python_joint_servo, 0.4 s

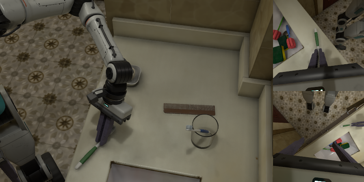R joints 106 2 -86 77 -75 98 -104, 437 52 289, 0 0 -100, 0 100 0, 128. L joints -36 61 22 113 87 -73 112, 311 374 16, 13 -42 -90, -95 -30 0, 8. Torso joints 360. Camera 836 201 1017, -50 30 -81, 55 83 -3
right.servo_j([1.855, 0.032, -1.508, 1.336, -1.310, 1.703, -1.812])
right.gripper.move(0.128)
left.servo_j([-0.630, 1.073, 0.389, 1.967, 1.510, -1.271, 1.959])
left.gripper.move(0.008)
torso.move(0.360)

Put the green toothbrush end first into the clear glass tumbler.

right.servo_j([1.856, 0.033, -1.507, 1.337, -1.310, 1.703, -1.811])
left.servo_j([-0.650, 1.110, 0.453, 2.036, 1.481, -1.315, 2.027])
left.gripper.move(0.000)
